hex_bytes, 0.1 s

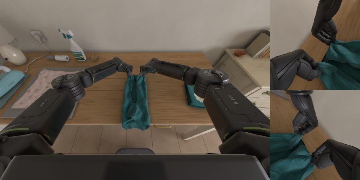R 59 557 541, -2 100 5, -38 -5 92, 0, tips 12 33 104, 19 42 105, 3 42 106, -11 38 103, -23 40 92. L -40 560 550, 2 100 4, -48 4 -87, 0, tips 13 -28 104, 18 -40 105, 3 -40 106, -10 -38 103, -24 -40 92. Base. Head 0 54. Camera 1404, 0 82 58, 100 0 0

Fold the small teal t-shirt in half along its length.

8077F17C47E77F6800FFF8008008008008008008008008008008008008008008008038117C68187F380EFFF800800800800800800800800800800800800800800800800800800800800
